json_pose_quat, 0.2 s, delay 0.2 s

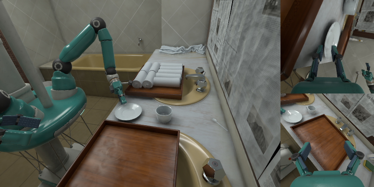R 476 -323 267, 69 47 -54, 70 -63 34, 96. L 476 129 28, 57 -65 -50, 33 -37 87, 26. Camera 796 -478 491, -28 81 -52, 96 28 -9
{"right": {"position": [0.476, -0.323, 0.267], "rotation": [0.042, -0.768, -0.427, -0.475], "gripper": 0.096}, "left": {"position": [0.476, 0.129, 0.028], "rotation": [0.470, 0.810, 0.304, 0.177], "gripper": 0.026}}

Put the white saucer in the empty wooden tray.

{"left": {"position": [0.479, 0.124, 0.027]}}
